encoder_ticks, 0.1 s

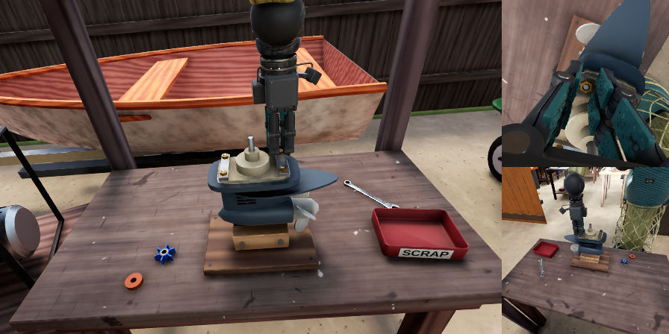R joints 136 1 -4 104 4 -32 66, 741 -269 265, 0 0 -100, -96 -29 0, 19. Torso joints 703. Base. Camera 236 -330 553, 80 20 -56, 20 -98 -7
3601,2061,1999,3234,2093,1684,2798,19,703,0,0,2048

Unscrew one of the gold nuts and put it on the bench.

3593,2004,1950,3235,2229,1674,3000,19,703,0,0,2048
